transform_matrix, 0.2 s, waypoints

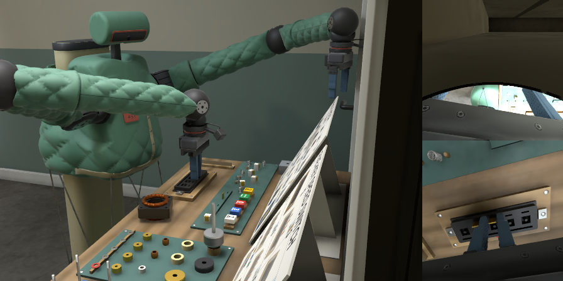R 586 -244 35, 0 0 -100, 23 -97 0, 16. L 881 124 247, 0 0 -100, 0 -100 0, 110. Camera 1260 -1221 491, -51 81 -29, 85 53 -1
right matrix: 0.974 0.227 -0.003 0.586 0.227 -0.974 0.002 -0.244 -0.002 -0.002 -1.000 0.035; gripper: 0.016
left matrix: 1.000 0.000 -0.001 0.881 0.001 -1.000 0.003 0.124 -0.001 -0.003 -1.000 0.247; gripper: 0.110

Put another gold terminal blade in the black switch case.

right matrix: 0.974 0.227 -0.003 0.587 0.227 -0.974 0.001 -0.244 -0.003 -0.002 -1.000 0.043
left matrix: 1.000 0.001 0.000 0.881 0.001 -1.000 0.002 0.124 0.000 -0.002 -1.000 0.246
